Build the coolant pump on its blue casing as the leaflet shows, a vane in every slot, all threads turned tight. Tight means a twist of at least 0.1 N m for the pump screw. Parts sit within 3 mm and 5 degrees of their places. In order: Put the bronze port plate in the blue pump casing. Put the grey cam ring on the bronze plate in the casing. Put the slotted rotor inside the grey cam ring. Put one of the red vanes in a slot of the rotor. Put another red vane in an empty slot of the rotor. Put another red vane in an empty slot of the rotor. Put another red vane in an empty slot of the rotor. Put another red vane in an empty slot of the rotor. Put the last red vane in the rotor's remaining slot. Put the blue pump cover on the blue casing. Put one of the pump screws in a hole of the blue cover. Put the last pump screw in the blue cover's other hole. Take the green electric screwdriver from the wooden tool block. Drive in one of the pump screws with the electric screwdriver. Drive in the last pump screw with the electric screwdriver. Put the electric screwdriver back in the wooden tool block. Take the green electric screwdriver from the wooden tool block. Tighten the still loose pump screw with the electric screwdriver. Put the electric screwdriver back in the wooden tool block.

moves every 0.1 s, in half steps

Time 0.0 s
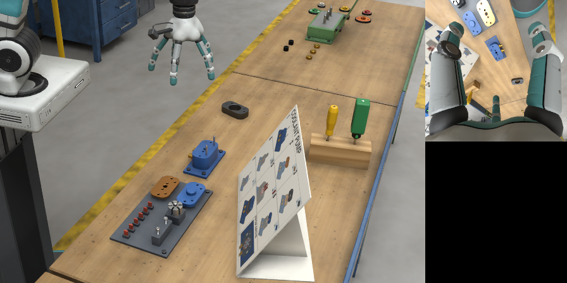C533 R487663592500600500528500596158t500410647i585472647m553573647r447573647l415472647e390568593

R496498498
Ri502499499l498499499
Ri510497495l490497495
Ri519494489l481494489
Ri518494489l482494489
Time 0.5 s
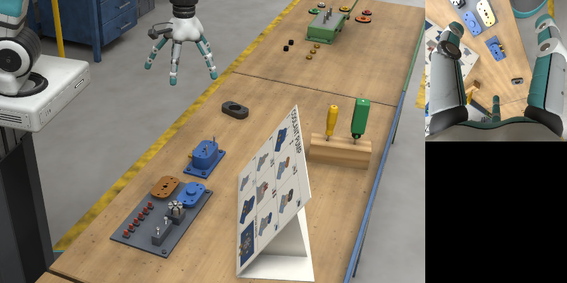C533 R487663592500600500528500596158t500410647i598468640m553573647r447573647l402468640e390568593

Ri516495489l484495489
Ri512496491l488496491
hold
hold
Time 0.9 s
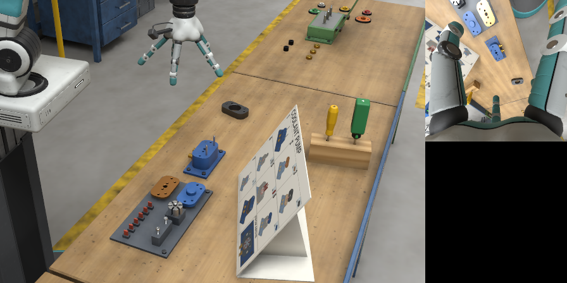C533 R487663592500600500528500596158t500410647i612463630m553573647r447573647l388463630e390568593

R495500496500502500500
R489504483500510500500t500504500m498497500r502497500
R483508466500522500500t500507500m496494500r504494500
R477520455502530499500t500510500m494492500r506492500
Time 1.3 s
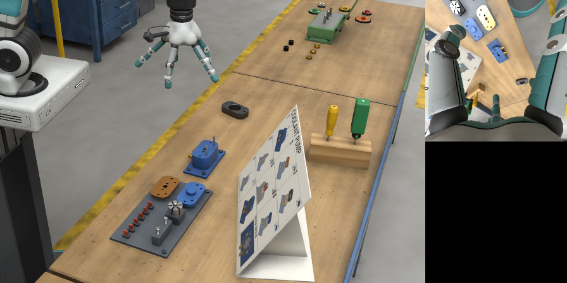C533 R485664587500600500539500592152t500416647i613463629m549568647r451568647l387463629e389568593

R476530454501534497500t500510500m494492500r506492500
R477538455500536500500t500509500m494492500r506492500
R479544459498536501500t500507500m494492500r506492500
R482550464498536501500t500505500m494491500r506491500
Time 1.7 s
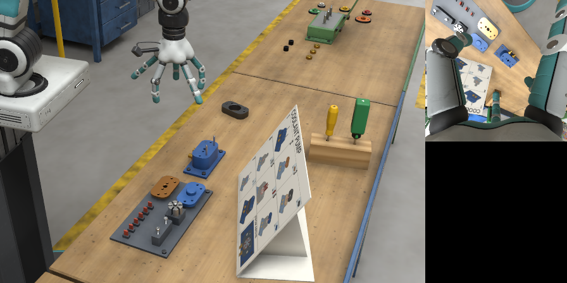C533 R480674578500600500563500578128t500427647i613463629m542558647r458558647l387463629e389567591

R484552470500536500500t500505500m494491500r506491500
R483556473500536500500t500506500m494491500r506491500
R485556476499536498500t500507500m493491500r507491500
R489556479499536498500t500508500m493491500r507491500
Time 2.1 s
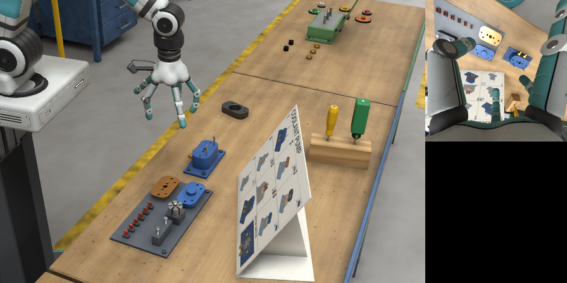C533 R478686572500600500582500558105t500435647i613463629m534547647r466547647l387463629e393568589

R488558481500536500500t500508500m493491500r507491500
R489560483500536500500t500508500m494491500r506491500
R491560485500536500500t500508500m497496500r503496500
R493560488500536500500t500509500m498497500r503497500
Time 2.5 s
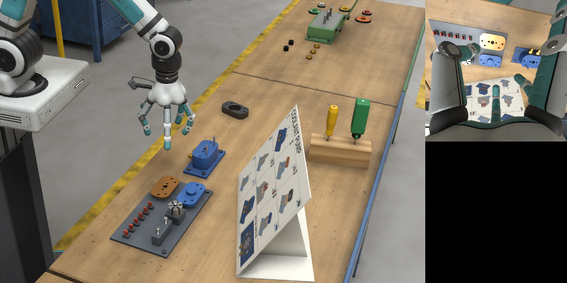C533 R476700569500600500594500533085t500445647i613463629m528539647r472539647l387463629e400571587

R493560488499536498500t500510500
R494560490499536498500t500505500
R495560491500536500500
R493560493500536500500t500502500
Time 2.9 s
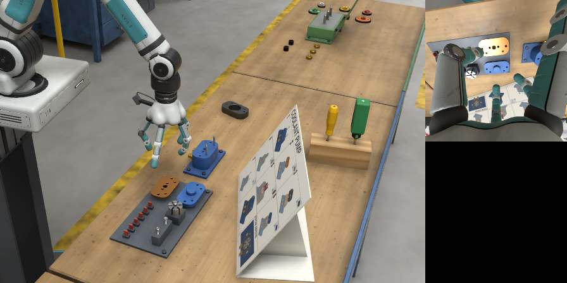C533 R475714567499600500600501505078t500452647i613463629m528538647r473538647l387463629e409574584

R494562494499536498500
R495562496501536497500
R495560496502536499500
R497558495500536500500
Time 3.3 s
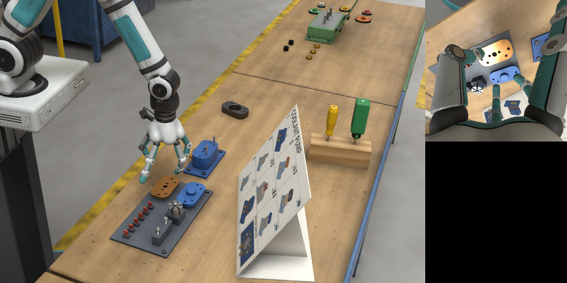C533 R475726567500600500598500481077t500453647i613463629m528538647r473538647l387463629e418580581

R498556497500534500500
R497546499500526500500
R497532499500518500500
R497514499499510498500
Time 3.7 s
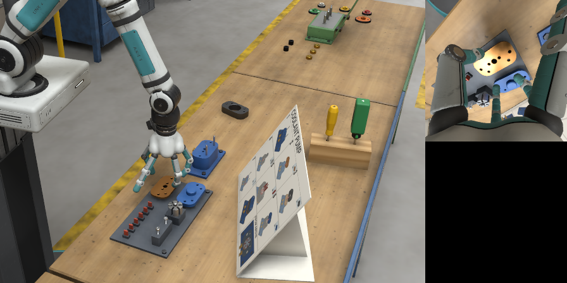C533 R475737566500600500592500460077t500453647i613463629m528538647r473538647l387463629e426586579

hold
hold
hold
R497500499
hold
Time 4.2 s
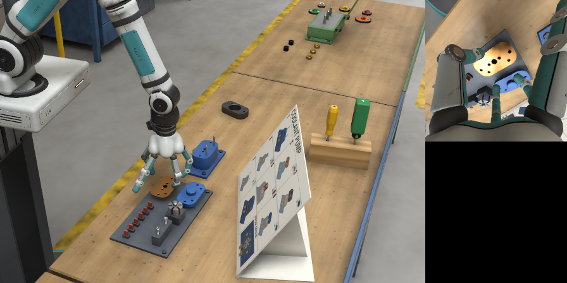C533 R475737566500600500591500460077t500453647i613463629m528538647r473538647l387463629e426586579

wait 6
R496496498
hold
hold
hold
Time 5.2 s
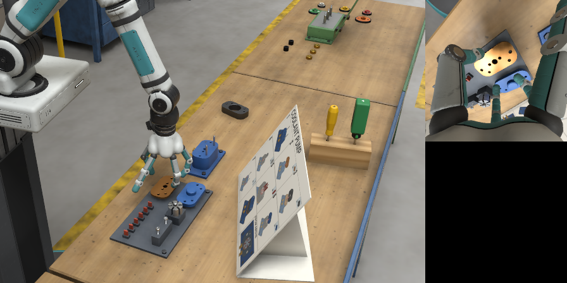C533 R474737566500600500592500460077t500453647i613463629m528538647r473538647l387463629e426586579

R496516498
R495532496
R496538498503502501500
R497534499
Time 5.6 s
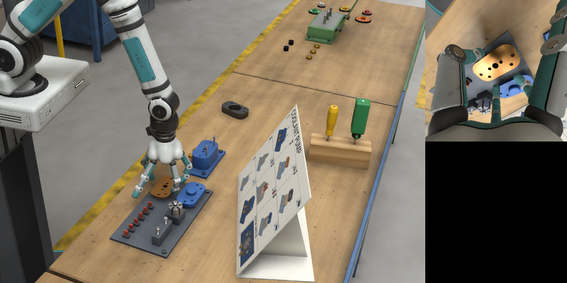C533 R474743566500600501591500459077t500453647i613463629m528538647r473538647l387463629e429589578

R496524498
R496514498
R499506498
hold
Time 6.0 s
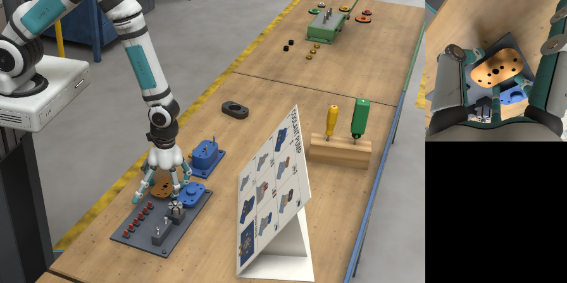C533 R474747566500600501591500459077t500453647i613463629m528538647r473538647l387463629e432592577

hold
hold
Rt500504500m497496500r502496500
Rt500506500m496495500r503495500
Rt500506500r503495500
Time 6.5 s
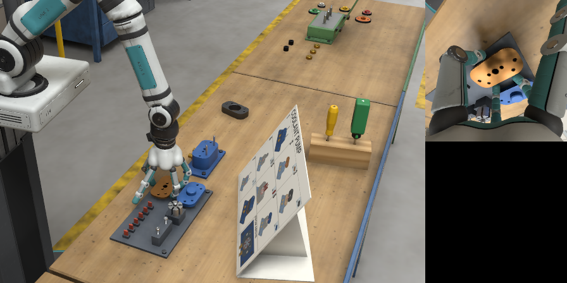C533 R474747566500600501591500459068t500458647i613463629m525534647r475534647l387463629e432592577

Rt500506500m496495500r503495500
Rt500506500m496495500r504495500
Rt500502499m499498499r501498499
Rt500512495i498501502m494491496r506491496l502501502
Rt500523490i496502504m489483492r511483492l504502504
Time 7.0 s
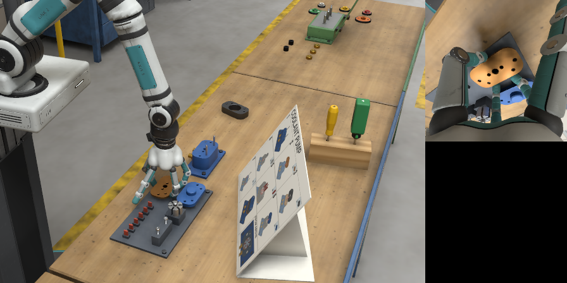C533 R474747566500600501591500459062t500461647i613463629m523532647r477532647l387463629e432592577

Rt500529486i494502505m485478489r515478489l506502505
R497498499i494502505m487479490l506502505
R497492499i494502505m489478490r511479490l506502505
R497484499t500528487i494502505m492478491r508478491l506502505
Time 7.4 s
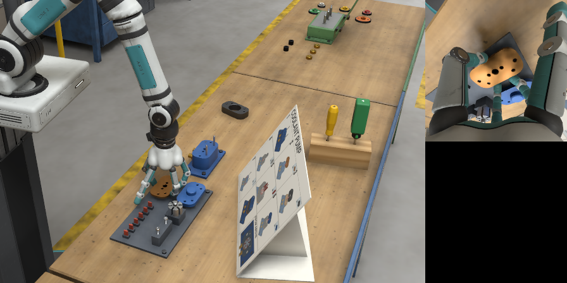C533 R474746566500600501591500459057t500462646i605466636m518531646r482531646l395466636e432592577

R500472500i494502505l506502505
R502456503
R512436516m493477491r507477491
R526424538
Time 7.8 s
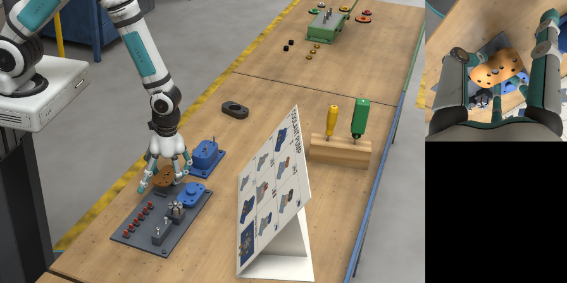C533 R476736569500600501591500459057t500462646i600468640m519531646r481531646l400468640e427586579

R542428556m494477491r506477491
R551444567
R558458575
R560470578m495476491r505476491
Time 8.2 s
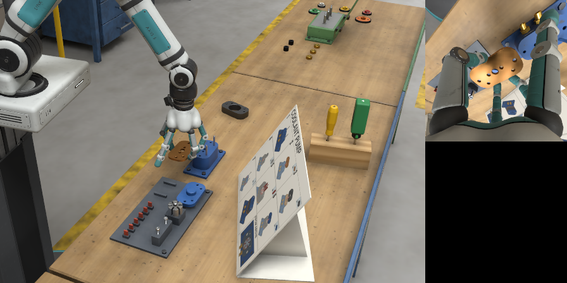C533 R488725584500600500591500459057t500462646i600468640m519531646r481531646l400468640e424583588

R559480581
R559486581502498499500
R553494571m496476491r504476492
R542502556
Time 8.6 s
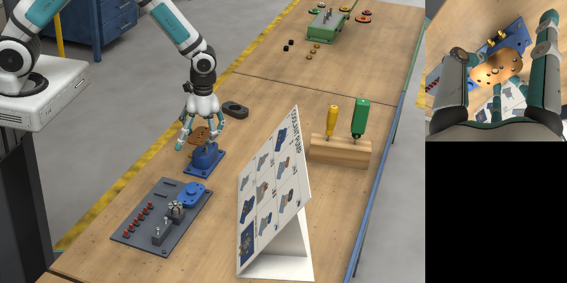C533 R501723601500600500591501460057t500462646i600468640m519530646r481530646l400468640e429587596

R527508535m497476491r503476491
R509510515
R501508502
Rr502476491
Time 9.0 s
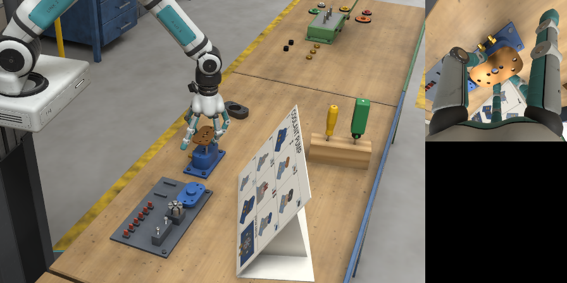C533 R504726604500600501591501460057t500461646i600468640m520530646r481530646l400468640e432590598

hold
Rm498476491r501476491
hold
hold
Rt500530486m499477492r501477491
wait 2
R497498499m500476492r500476492
R497502499498500501500
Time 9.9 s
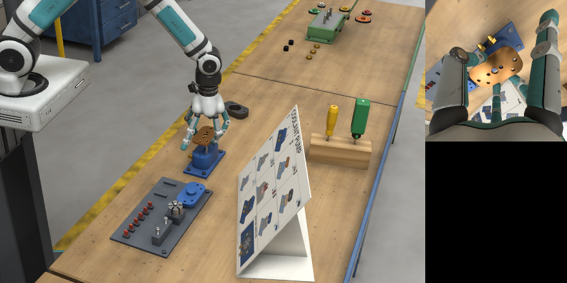C533 R504726604500600501591500460057t500461646i600468640m520529646r480529646l400468640e432590598

R498506497
R498504497498500501500m501476492r499476492
R497504499
R497504499
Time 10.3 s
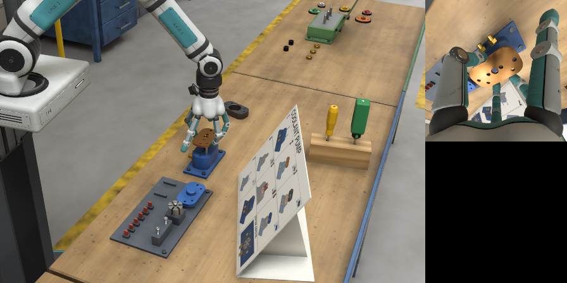C533 R504728604499600500591501460057t500461646i600468640m521529646r480529646l400468640e434591599

R497506499
R497508499m501476492r498476492
R497508499
R497508499
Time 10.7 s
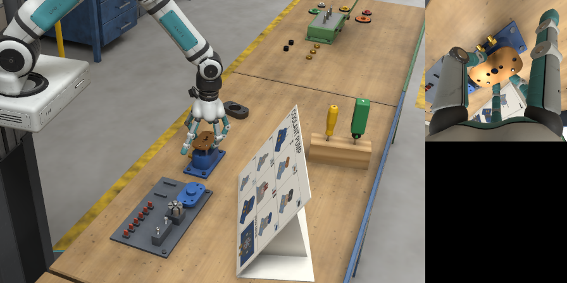C533 R504730604499600500591501460057t500461646i600468640m520529646r480529646l400468640e435593599

R497508499m502476492r497476492
R497508499
R497508499
R497508499m503476492
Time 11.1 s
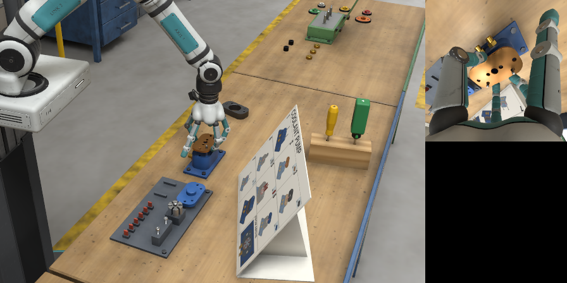C533 R504733604499600499591501460058t500461646i600468640m520529646r479529646l400468640e436594599

R497508499
R497508499
R497508499
R497508499m504476492r496476492
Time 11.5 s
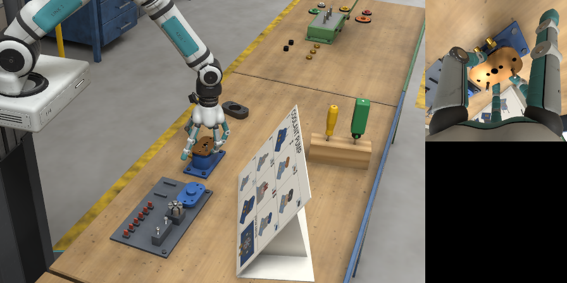C533 R504736604499600499591501460058t500461646i600468640m520529646r479529646l400468640e437595599

R497508499
R496508498
R494506499
Rm505476492r495476492
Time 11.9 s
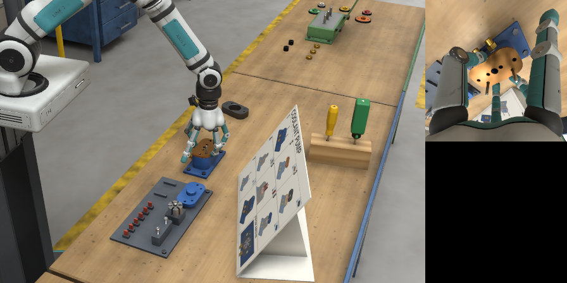C533 R504738604499600500592501460058t500461646i600468640m521529646r479529646l400468640e439597599

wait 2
R497498499t500516494m502488497r498488497
Rt500501500m499500500r501500500
Rt500499500m500501500r500501500
Rm501500500r499500500
Rm502500500r498500500
Rt500499500m502500500
Rt500495500i501500499m505503500r496503500l499500499
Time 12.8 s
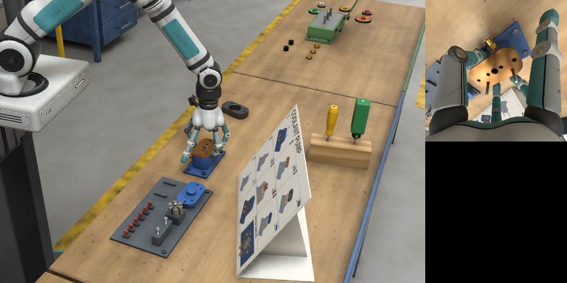C533 R504738604499600500591501460063t500458647i600468640m522532646r478532647l400468640e439597599

R497494499t500493500i506498495m507506500r493507500l494498495
R501480502500494500500t500495500m506506500
R508468509500488500500t500499500i509497493m503504500r497504500l491497493
R525466525500478500500t500501500i508497493l492497493
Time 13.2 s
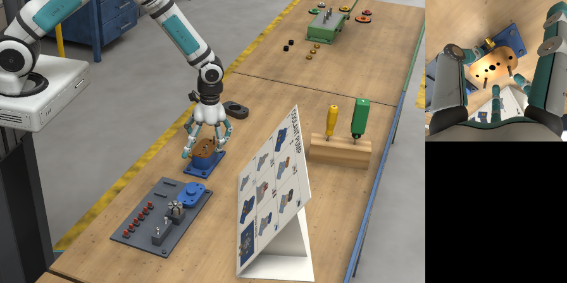C533 R506733606499600500594501466078t500452647i608465634m528538646r472538647l392465634e437595599

R540470539502468499500i506498494l494498494
R548478548502464499500i503499497l497499497
R549482549500462500500
R546484552500462500500
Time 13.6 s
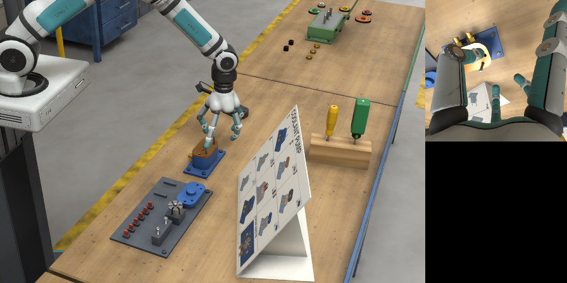C533 R517729617499600499600501493078t500453647i609465632m528538646r472538647l391465632e440599604

R543484554502464499500
R537486560502464499500i504499496l496499496
R525486562500462500500
R489488554500462500500
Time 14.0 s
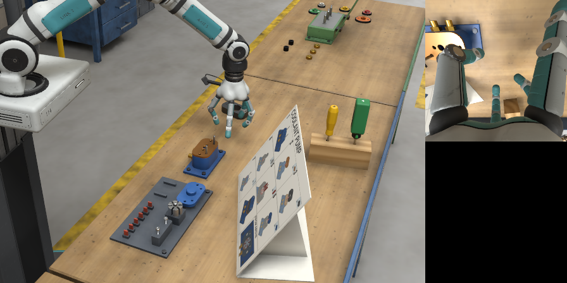C533 R524726630499600499598501522078t500453647i610465632m528538646r472538647l390465632e443604610

R455490542502464499500l498499497
R434492522502464499500
R426494506502464499500
R424496495502464499500l498499498
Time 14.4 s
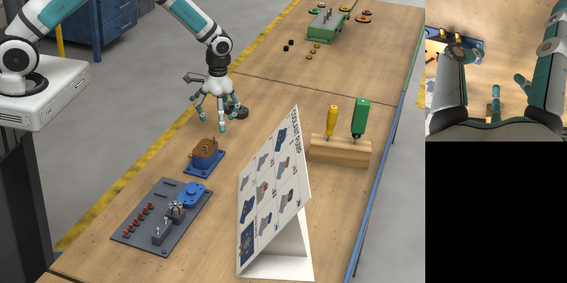C533 R509725634500600500588500548078t500453647i610465632m528538646r472538647l392465633e436597612

R424498491500462500500l498499498
R425500490500464500500
R430500489500466500500
R443500491500472500500
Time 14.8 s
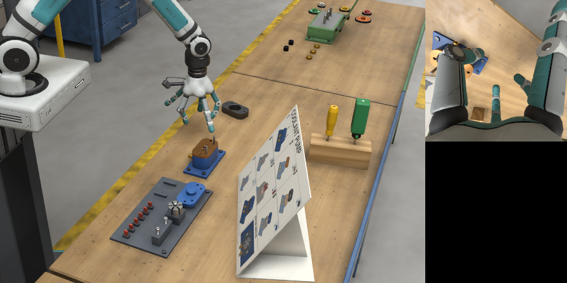C533 R494725632500600500572500570078t500453647i610465632m528538646r472538647l392465634e428589611

R458502493500480500500
R478502495
R492498498
hold
hold
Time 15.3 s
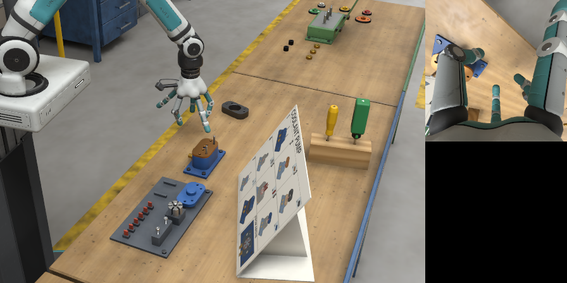C533 R490726632500600500567500574078t500453647i610465632m528538646r472538647l392465634e426586611

hold
B502506500
B506517500
B511529500
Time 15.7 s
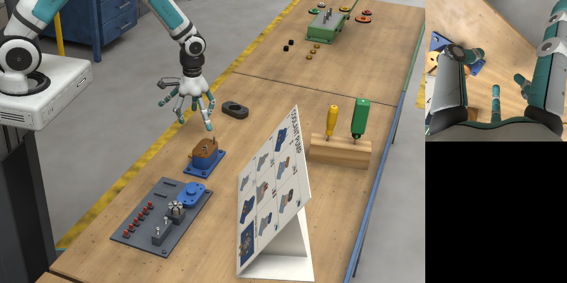C533 R493725635501600501568499574078t500453647i610465632m528538646r472538647l392465634e428587614

R502502503498498501500 B514539499
B517547499
B520553499
B521557500
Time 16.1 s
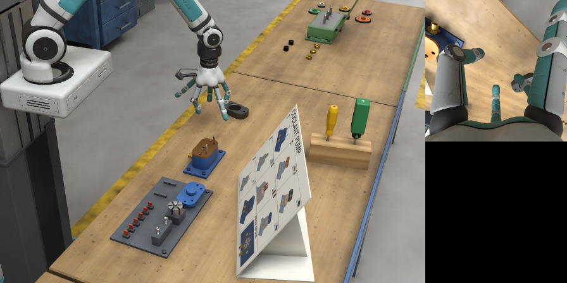C533 R507726654500600500567500574078t500453647i610465632m528538646r472538647l392465634e441587631

B522559500
B521558499
B520555499
B518550499
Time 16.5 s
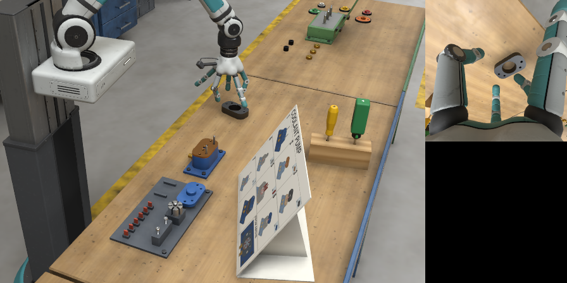C533 R523726675500600500567500574078t500453647i610465632m528538646r472538647l392465634e457587652

B516542500
B512533500
B508522500
B504510500
